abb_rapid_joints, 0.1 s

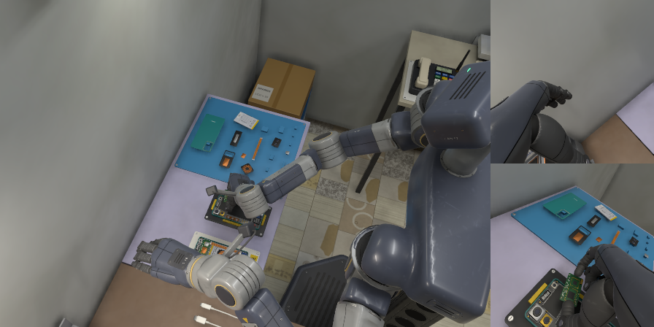R joints -18 49 -56 65 0 -109 129, 510 50 853, 25 11 -96, 42 -91 1, 24, tips 16 20 107, 17 73 108, 6 44 65, -10 42 58, -22 41 53. L joints 92 85 -57 111 82 -73 17, 453 390 1157, 26 0 -97, -97 0 -26, 96, tips 15 12 123, 21 -106 124, 4 -106 125, -12 -107 122, -28 -104 102. Torso joints 585. Base. Camera 195 613 2029, 23 -50 -84, -88 -48 4
T_ROB_R: MoveAbsJ [-18.2,49.1,-56.3,65.3,0.2,-109.2,129.1], vmax, fine, tool0;
T_ROB_R: g_MoveTo 24.0;
T_ROB_R: Set_thumb [16.0,19.5,107.0];
T_ROB_R: Set_index [16.7,72.7,107.8];
T_ROB_R: Set_middle [6.3,44.5,64.8];
T_ROB_R: Set_ring [-10.1,42.4,57.7];
T_ROB_R: Set_little [-21.7,41.2,52.6];
T_ROB_L: MoveAbsJ [91.7,85.4,-56.9,110.5,81.7,-72.9,17.1], vmax, fine, tool0;
T_ROB_L: g_MoveTo 96.0;
T_ROB_L: Set_thumb [15.1,12.0,123.1];
T_ROB_L: Set_index [21.1,-105.7,124.2];
T_ROB_L: Set_middle [4.0,-106.2,125.3];
T_ROB_L: Set_ring [-12.5,-106.9,121.5];
T_ROB_L: Set_little [-28.1,-104.4,102.2];
Set_torso [585.1];
Set_base [0.0,0.0,0.0];

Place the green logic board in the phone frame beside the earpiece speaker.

T_ROB_R: MoveAbsJ [-26.4,53.4,-51.0,52.1,2.5,-110.8,138.8], vmax, fine, tool0;
T_ROB_R: g_MoveTo 8.6;
T_ROB_R: Set_thumb [15.6,22.6,105.9];
T_ROB_R: Set_index [17.5,67.7,106.0];
T_ROB_R: Set_middle [6.3,44.5,64.7];
T_ROB_R: Set_ring [-10.1,42.5,57.3];
T_ROB_R: Set_little [-21.3,40.7,53.2];
T_ROB_L: MoveAbsJ [91.7,85.5,-56.7,110.6,81.8,-73.0,17.3], vmax, fine, tool0;
Set_base [-0.2,-0.1,0.0];
